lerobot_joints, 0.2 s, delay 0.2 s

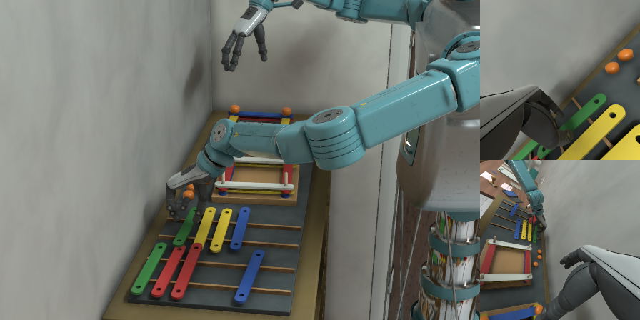R joints 81 50 -59 96 88 -74 -7, 524 -211 282, 1 0 -100, 64 77 0, 96, tips 15 -12 123, 21 106 124, 4 106 125. L joints 75 32 -92 75 44 -52 57, 614 193 48, 0 5 -100, -100 5 0, 15, tips 15 -26 124, 15 -69 125, 6 -43 74. Torso joints 387. Base. Camera 317 1619 834, 11 -91 -41, -99 -12 -1
{"right_j1.pos": 80.9, "right_j2.pos": 50.0, "right_j3.pos": -59.1, "right_j4.pos": 96.2, "right_j5.pos": 87.8, "right_j6.pos": -74.4, "right_j7.pos": -7.2, "right_grip.pos": 100, "right_thumb_x.pos": 15.0, "right_thumb_y.pos": -12.0, "right_thumb_z.pos": 123.1, "right_index_x.pos": 21.2, "right_index_y.pos": 105.6, "right_index_z.pos": 124.3, "right_middle_x.pos": 4.1, "right_middle_y.pos": 106.3, "right_middle_z.pos": 125.3, "left_j1.pos": 75.1, "left_j2.pos": 31.7, "left_j3.pos": -91.7, "left_j4.pos": 75.1, "left_j5.pos": 43.7, "left_j6.pos": -52.1, "left_j7.pos": 57.0, "left_grip.pos": 16, "left_thumb_x.pos": 14.7, "left_thumb_y.pos": -25.7, "left_thumb_z.pos": 124.0, "left_index_x.pos": 15.3, "left_index_y.pos": -68.8, "left_index_z.pos": 125.2, "left_middle_x.pos": 6.2, "left_middle_y.pos": -43.4, "left_middle_z.pos": 73.8, "t1.pos": 387.4, "forward.pos": 0.0, "left.pos": 0.0, "turn_left.pos": 0.0}

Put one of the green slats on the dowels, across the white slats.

{"right_j1.pos": 80.9, "right_j2.pos": 50.0, "right_j3.pos": -59.1, "right_j4.pos": 96.2, "right_j5.pos": 87.8, "right_j6.pos": -74.4, "right_j7.pos": -7.2, "right_grip.pos": 100, "right_thumb_x.pos": 15.0, "right_thumb_y.pos": -12.0, "right_thumb_z.pos": 123.1, "right_index_x.pos": 21.2, "right_index_y.pos": 105.6, "right_index_z.pos": 124.3, "right_middle_x.pos": 4.0, "right_middle_y.pos": 106.3, "right_middle_z.pos": 125.3, "left_j1.pos": 74.5, "left_j2.pos": 31.2, "left_j3.pos": -91.7, "left_j4.pos": 74.1, "left_j5.pos": 43.3, "left_j6.pos": -51.3, "left_j7.pos": 57.0, "left_grip.pos": 16, "left_thumb_x.pos": 14.9, "left_thumb_y.pos": -26.2, "left_thumb_z.pos": 124.1, "left_index_x.pos": 15.2, "left_index_y.pos": -68.0, "left_index_z.pos": 125.1, "left_middle_x.pos": 5.8, "left_middle_y.pos": -43.0, "left_middle_z.pos": 73.2, "t1.pos": 387.4, "forward.pos": 0.0, "left.pos": -0.1, "turn_left.pos": 0.0}
